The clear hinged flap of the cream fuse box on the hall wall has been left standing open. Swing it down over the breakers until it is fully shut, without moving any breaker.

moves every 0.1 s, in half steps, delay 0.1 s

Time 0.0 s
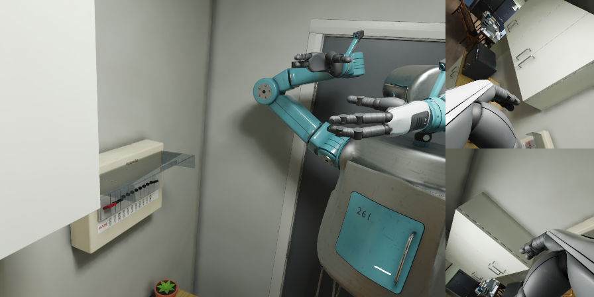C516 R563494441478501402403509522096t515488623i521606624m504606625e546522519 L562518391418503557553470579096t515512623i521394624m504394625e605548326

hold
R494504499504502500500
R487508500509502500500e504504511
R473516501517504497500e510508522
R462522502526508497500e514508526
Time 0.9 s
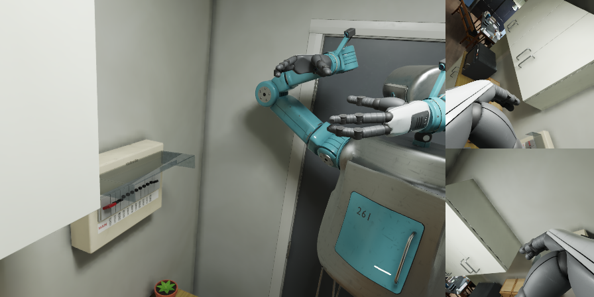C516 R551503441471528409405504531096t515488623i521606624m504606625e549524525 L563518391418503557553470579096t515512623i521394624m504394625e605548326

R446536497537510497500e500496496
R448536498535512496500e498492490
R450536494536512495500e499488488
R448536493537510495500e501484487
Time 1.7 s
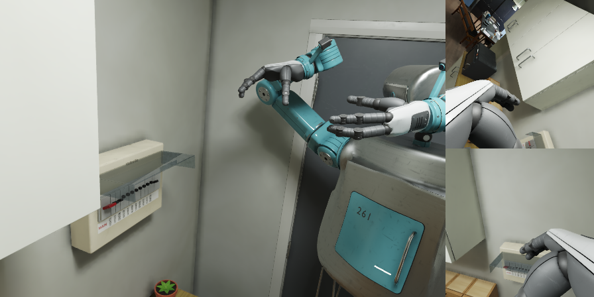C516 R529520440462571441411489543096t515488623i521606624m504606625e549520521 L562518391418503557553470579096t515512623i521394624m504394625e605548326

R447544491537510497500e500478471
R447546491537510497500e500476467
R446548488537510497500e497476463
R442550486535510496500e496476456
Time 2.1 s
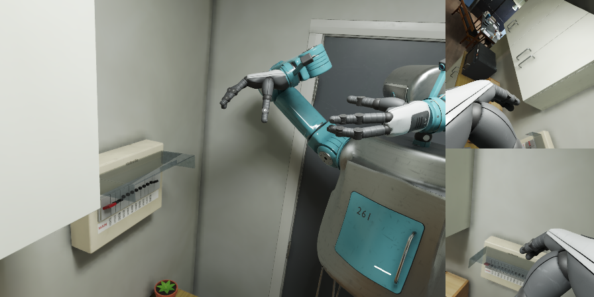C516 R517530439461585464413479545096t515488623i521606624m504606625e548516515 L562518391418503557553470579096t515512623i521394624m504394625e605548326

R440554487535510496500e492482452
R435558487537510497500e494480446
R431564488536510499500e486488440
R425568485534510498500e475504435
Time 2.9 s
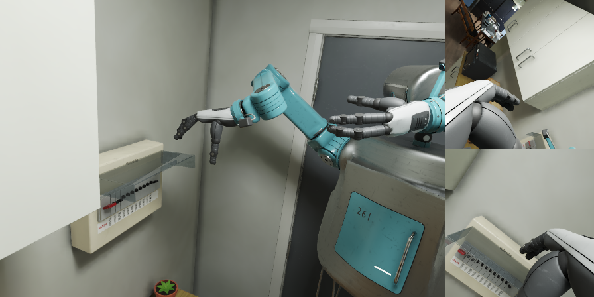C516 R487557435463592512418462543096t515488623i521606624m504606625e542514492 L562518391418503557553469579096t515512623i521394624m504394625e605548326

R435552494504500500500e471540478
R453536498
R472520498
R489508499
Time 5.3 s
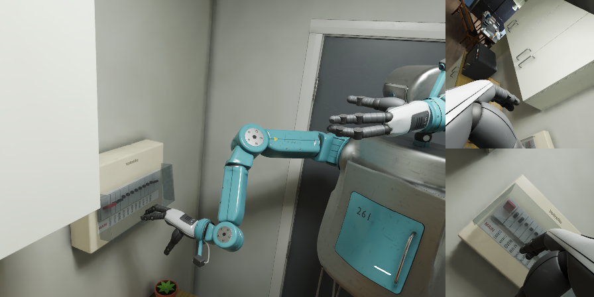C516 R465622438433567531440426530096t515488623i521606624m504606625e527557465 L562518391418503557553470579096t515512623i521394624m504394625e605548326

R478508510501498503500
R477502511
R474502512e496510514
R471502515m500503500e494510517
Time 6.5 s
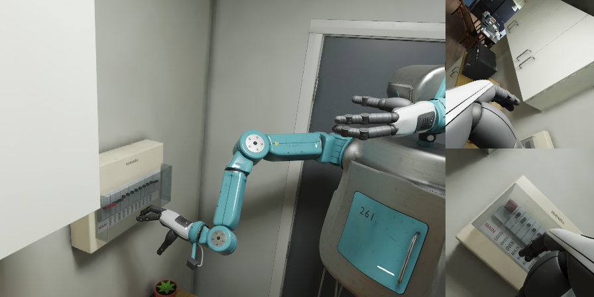C516 R461623439429563531443423528096t515488623i520600626m504601626e527562466 L565518390418502557554470579096t515512623i521394624m504394625e605548326

R515504496i504514495m501514498
R547502480i503512495m500513498
R578500466i500501500
R593496457i498494503m499495501
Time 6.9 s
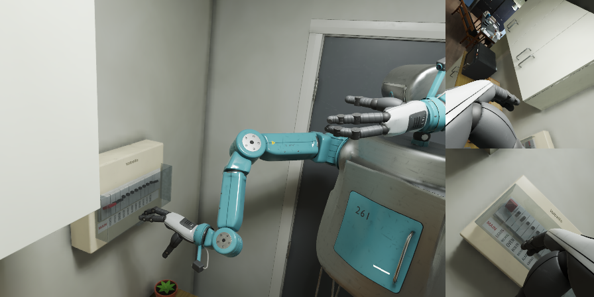C516 R467624437431565531441424529096t515488623i524614621m505616624e527561465 L561518391418503557553469579096t515512623i521394624m504394625e605548326

R582496461i498492503m499491501
R557500472i498494502m500492501
R531502486m500496501
R513502495
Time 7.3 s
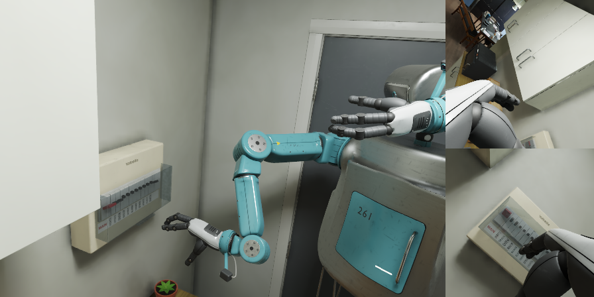C516 R482623430431566531441425529096t515488623i521602625m504608625e528560459 L563518391418503557553469579096t515512623i521394624m504394625e605548326

hold
R503500499
hold
hold
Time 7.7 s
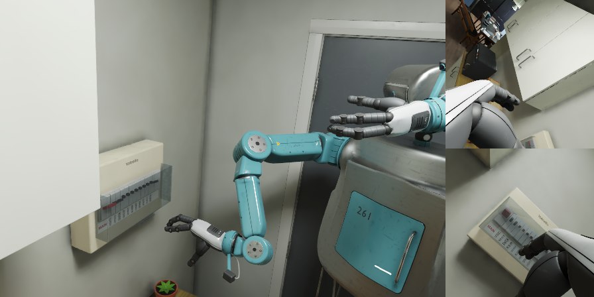C516 R484624430432566531441425529096t515488623i521601626m504607625e529561459 L563518391418503557553470579096t515512623i521394624m504394625e605548326

hold
hold
hold
hold
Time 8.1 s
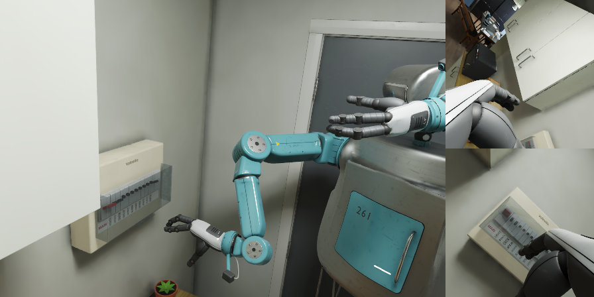C516 R483624430432566531441425529096t515488623i521601626m504607626e529561459 L562518391418503557553470579096t515512623i521394624m504394625e605548326

hold
hold
hold
hold
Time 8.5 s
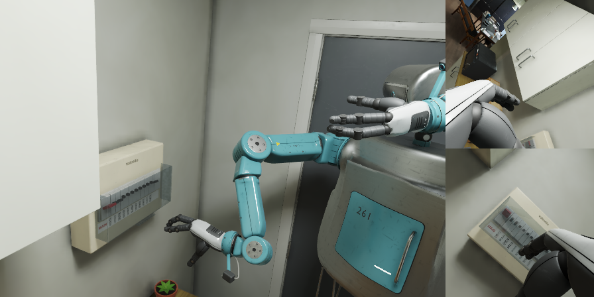C516 R483624430432566531441425529096t515488623i521601626m504607626e529561459 L562518391418503557553469579096t515512623i521394624m504394625e605548326

hold
hold
hold
hold
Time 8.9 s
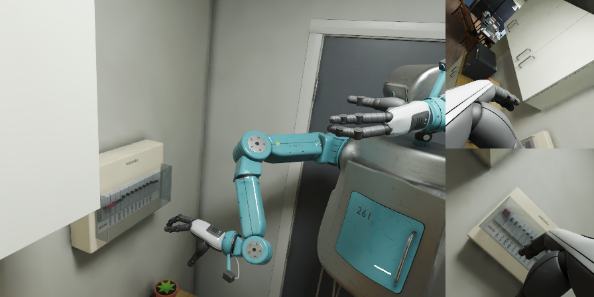C516 R483624430432566531441425529096t515488623i521601626m504607626e529561459 L563518391418503557553470579096t515512623i521394624m504394625e605548326

done
